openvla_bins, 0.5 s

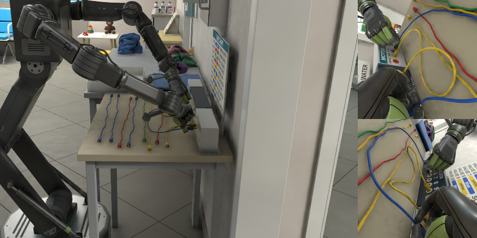R 31 41 1535, 43 75 50, -6 -53 84, 0, tips 18 36 107, 19 54 108, 7 44 67, -10 42 60, -22 41 55. L 22 -39 1748, 42 84 33, -5 -35 94, 0, tips 17 -36 106, 19 -54 109, 7 -44 67, -10 -42 60, -21 -41 54. Base. Camera 597, 3 -94 -34

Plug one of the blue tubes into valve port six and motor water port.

136 127 128 127 129 128 0 128 128 128 128 128 128 128 128 128 128 128 128 128 128 128 136 128 130 128 128 128 0 128 128 128 128 128 128 128 128 128 128 128 128 128 128 128 128 128 128
